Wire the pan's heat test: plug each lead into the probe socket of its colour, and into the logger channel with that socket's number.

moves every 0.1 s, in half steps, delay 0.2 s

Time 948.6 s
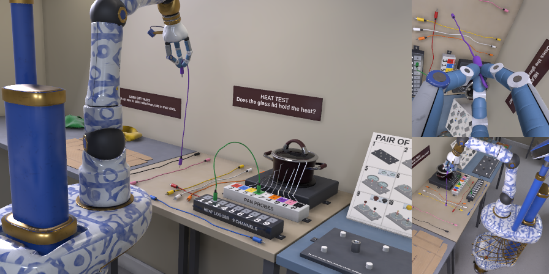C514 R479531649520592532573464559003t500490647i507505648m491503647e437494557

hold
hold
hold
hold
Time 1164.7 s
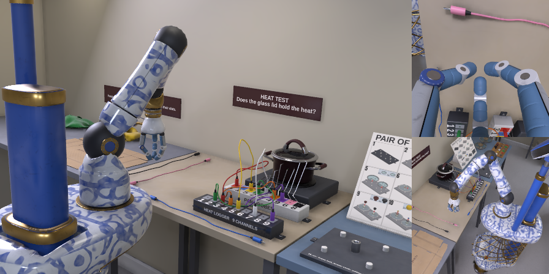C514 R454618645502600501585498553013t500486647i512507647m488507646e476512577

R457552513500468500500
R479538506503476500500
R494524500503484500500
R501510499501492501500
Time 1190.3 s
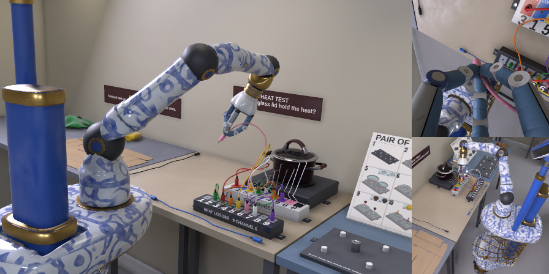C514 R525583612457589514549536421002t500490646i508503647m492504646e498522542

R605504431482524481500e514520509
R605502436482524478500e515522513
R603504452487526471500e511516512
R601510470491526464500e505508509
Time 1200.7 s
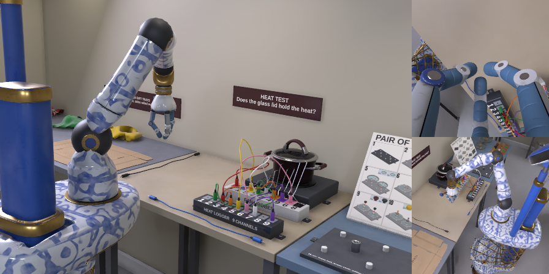C514 R460597651502600501600498499012t500486647i512507647m488507647e467509575

R422564552500446500500e511546581
R432582545500446500500e508554581
R440594538503446500500e508558578
R447594534503448500500e504560574
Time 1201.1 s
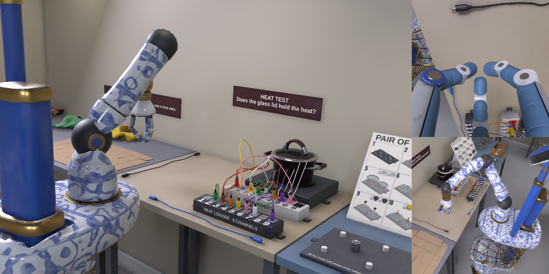C514 R442608663502600501592498538012t500486647i512507647m488507647e469519593

R461584526500452500500e501556559
R474570516500458500500e502546542
R490548507501470499500e505530523
R497528503503482500500
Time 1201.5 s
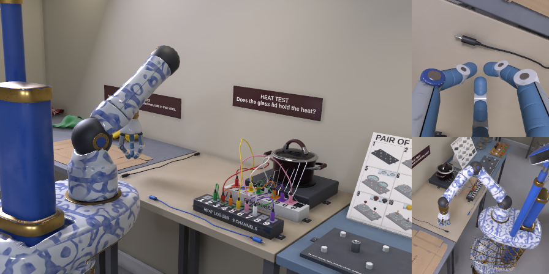C514 R432625669502600502575497566012t500486647i512507647m488507647e470528605

R500512500
R501504499500498500500
hold
hold
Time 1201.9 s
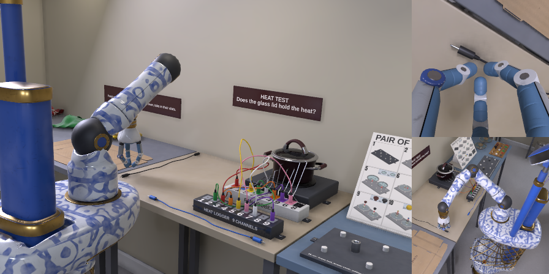C514 R430633670502600503564497577012t500486647i512507647m488507647e470533608

hold
hold
R500498500
R501498499
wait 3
Rt500481500i504503500m496502500
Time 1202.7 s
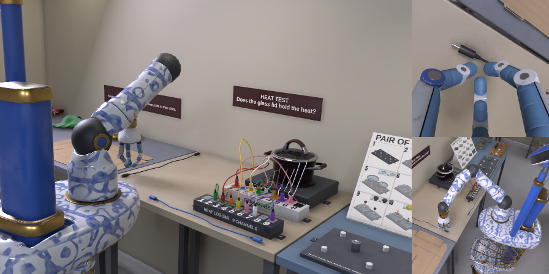C514 R431633670502600502564497577012t500486647i512507647m488507647e470533608

Rt500480500
Rt500479500m496502500
Rt500480500i502501500
hold
hold
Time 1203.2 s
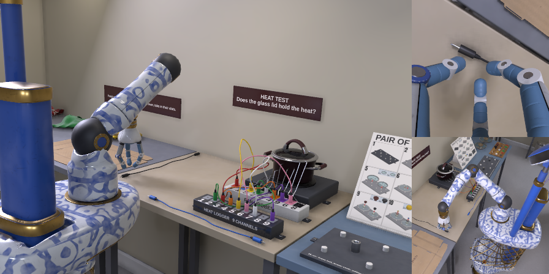C514 R431633670502600502564497577031t500465647i516509647m484509647e470533608

hold
hold
hold
R499514501500496500500
R496528501500494500500
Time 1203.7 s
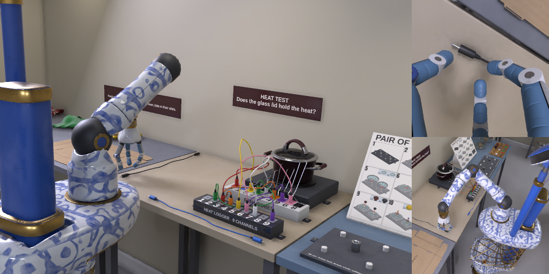C514 R431633670502600502564497577040t500453647i516509646m483509647e470533608

R494538503500494500500
R496538501500494500500
R497530500
R499518501
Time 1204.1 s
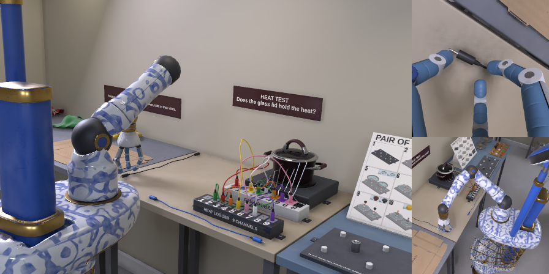C514 R430639670502600502561497579040t500453647i516509646m483509647e470537611

R500508500
hold
Rt500501500
hold
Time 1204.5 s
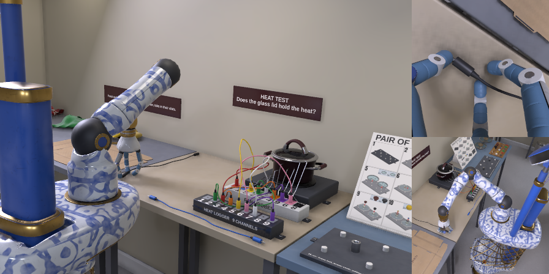C514 R429642670502600502560498580041t500453646i516509646m483509647e470538612

Ri491495500m509495500
hold
Rt500501501m509495500
hold
Rt500501502
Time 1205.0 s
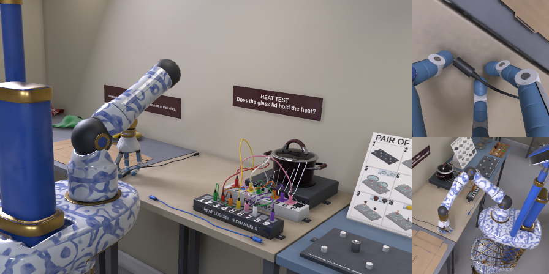C514 R429642670502600502560498580031t500453646i510506647m490506647e470538612

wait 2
Rt500501500
Rt500501499
Rt500501498
Rt500501498
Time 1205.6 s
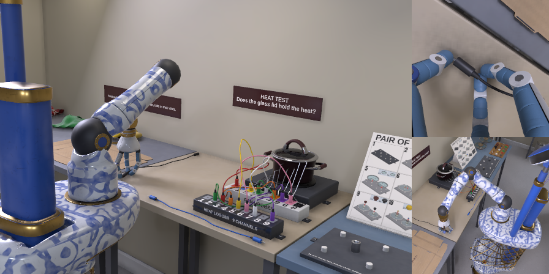C514 R429642670501600501560498580027t500453647i508505647m493504647e470538612

hold
Rt500502500
R501504501500500500500t500503501m501500499
R504500504487500510500t500503503e520532506
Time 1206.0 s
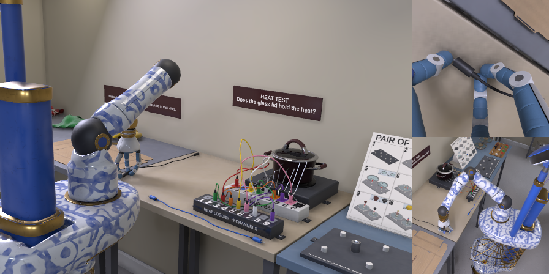C514 R429642670502600502560498580027t500453645i508504647m493504647e470538612

R506496506471500522500t500504503
R505494509457500533500t500503503
R505490509448500541500t500499500
R504490507444500542500t500497499
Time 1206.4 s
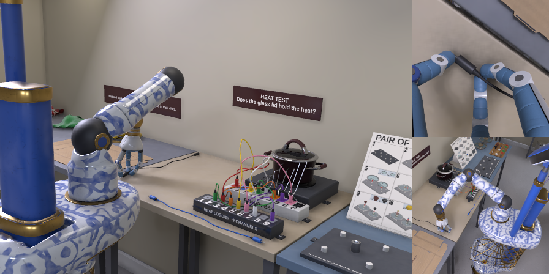C514 R430641670488598483558521578024t500457648i508504647m493504646e474548615

R504494507444500542500m500500501e466616554
R503496506449500537500t500498499
R504498504460500530500
R501496501477500516500
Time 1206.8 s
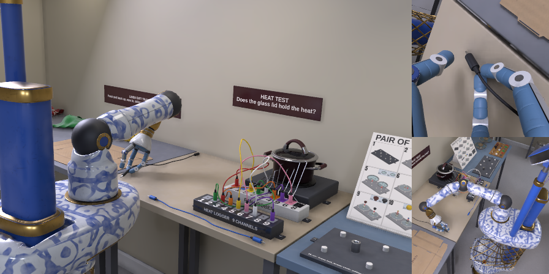C514 R430639671461576448545565561026t500454647i508504647m493504647e468571625

Rm500500499
R499500499497500500500
R500500500
hold
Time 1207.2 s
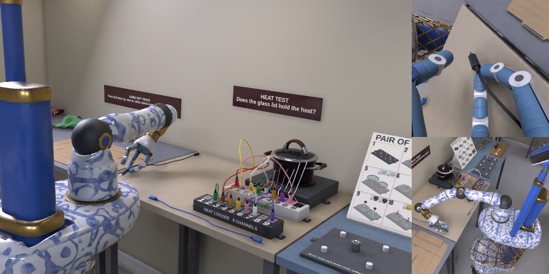C514 R430638671455567441540574554027t500453647i508504647m493504647e463577629

hold
hold
hold
hold
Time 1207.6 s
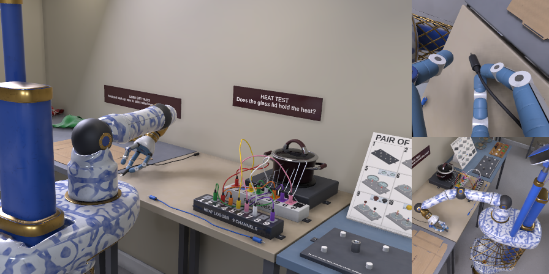C514 R430638671455567440540574553027t500453647i508505647m492504647e462577629

Rt500510500
Rt500520502
Rt500518503
Rt500519501
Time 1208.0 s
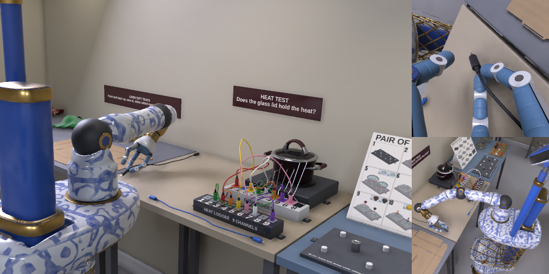C514 R430638671455567440540574553024t500458647i508505647m492504647e462577629

Rt500521498
hold
hold
Rt500505499
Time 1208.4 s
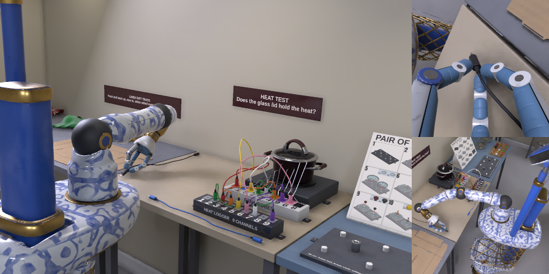C514 R430638671455567440540574553005t500486648i508505647m492504647e462577629

Rt500505498i499498500m502499500
Rt500506497i498497500m502497500
Rt500507496m503496499
Rt500507495i497496498m503495498
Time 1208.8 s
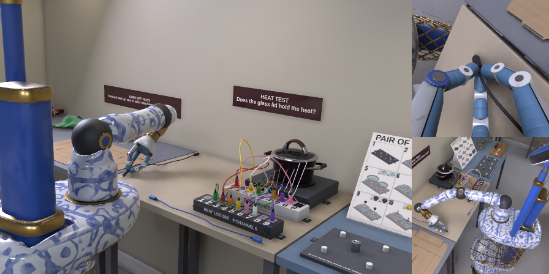C514 R430638671455567440540574553003t500490647i508505647m493505647e462577629

Ri496495497m504494498
R500498500i496495495m504493496
R500492500
R501482499503498500500
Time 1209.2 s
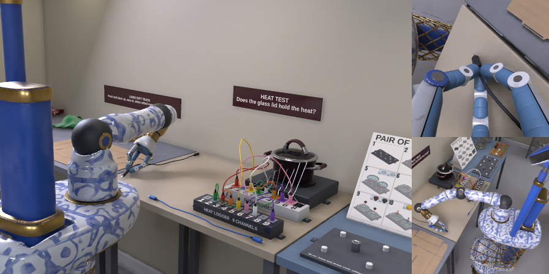C514 R430638671455567440540574553002t500490646i507504647m493504647e462577629

R502468493506498500500
R506454486507496502500
R515440466510494502500
R523434445514492500500e574428438
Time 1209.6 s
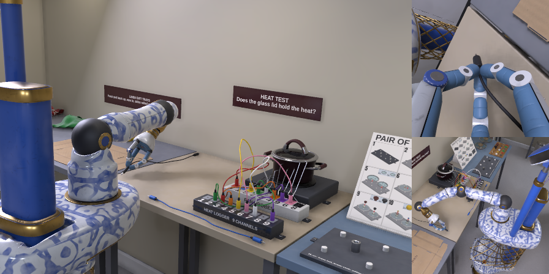C514 R430634670456568442539573556002t500490645i507504646m493504647e464574628

R530430424517492500500
R535428412518490502500
R537428405517488503500
R538430403517488503500e555426390
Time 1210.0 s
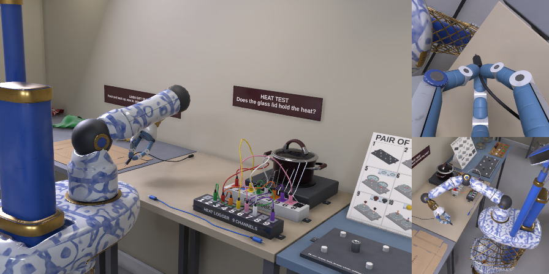C514 R437618655460576448535565568002t500490645i507504646m493504647e482554610

R539430405518488502500e546434385
R542432405517488500500e534438382
R551440411517488500500e526448385
R563450418517486500500e520462387
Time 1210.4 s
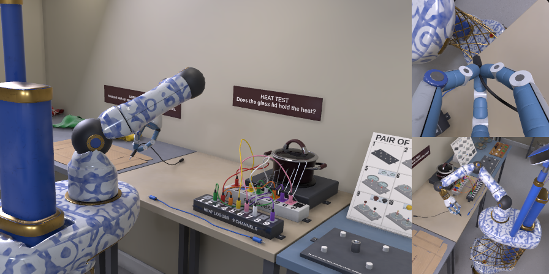C514 R444606638463582455529556578002t500490645i507504646m493504647e490542592

R581466429516486499500e517480393
R595480438516486499500e517496401
R606490443516486499500e515508406
R612494444516486499500e512514411
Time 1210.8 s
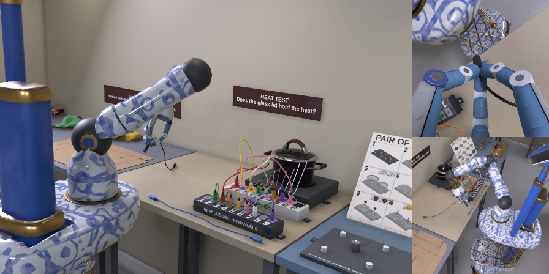C514 R461596620468588465521543588002t500490645i507504646m493504647e496533562

R612496444517486498500e504508417
R612496446518484496500e491494423
R613496445517484495500e484488430
R611496442514484495500e480488439
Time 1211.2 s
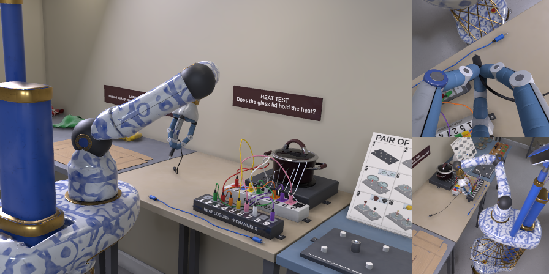C514 R485596609472592474512531594002t500490645i507504646m493504647e496534544

R609496438517484495500
R605498434517484495500
R601500426516486493500e485506440
R598502423516486493500e480502444
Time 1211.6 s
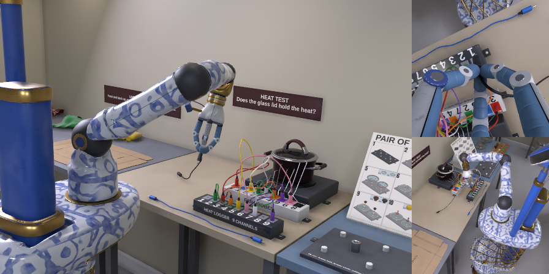C514 R505595598477595481503520598002t500490645i507504646m493504647e494534534

R597502422516484493500e486514447
R597504422516484493500e493528452
R597506422514484492500e497534456
R593512423514486492500e500536462
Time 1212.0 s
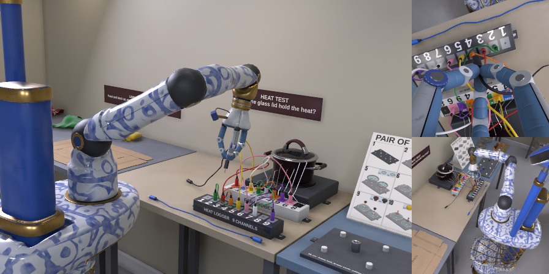C514 R528596580482598492492507599002t500490645i508504646m493504647e491538519

R584526429514486492500e502542465
R572542440513486490500
R554554458513486490500
R535560473513486490500
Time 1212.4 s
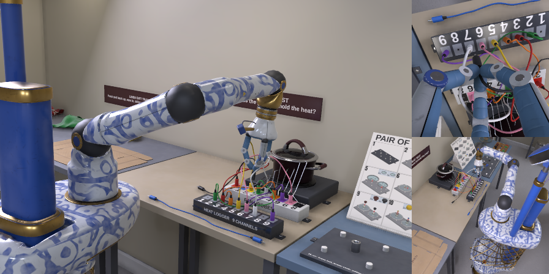C514 R545601566487599501482497598002t500490645i508504646m493504647e491546512

R517556486512488492500
R506550494510490493500
R501542499510490493500e495534474
R500536497507492493500
